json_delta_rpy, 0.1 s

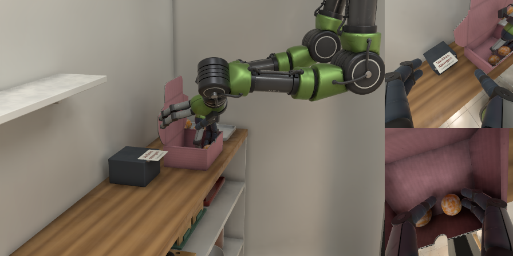R 507 -36 28, 6 -13 -99, -21 -97 12, 47, tips 0 -32 145, 12 31 146, -12 31 147. L 502 223 180, 72 -37 -59, -61 -74 -28, 101, tips 0 59 146, 12 -58 146, -12 -58 146. Base. Camera 124 1448 534, 26 -92 -28, -96 -27 -1

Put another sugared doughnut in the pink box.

{"right": {"position": {"x": 0.9, "y": -2.9, "z": 19.0}, "grip": 0.40, "thumb": {"thumb_x": 0.0, "thumb_y": -3.1, "thumb_z": 0.4}, "index": {"index_x": 0.0, "index_y": 3.3, "index_z": -0.3}, "middle": {"middle_x": 0.0, "middle_y": 2.8, "middle_z": 0.5}}}
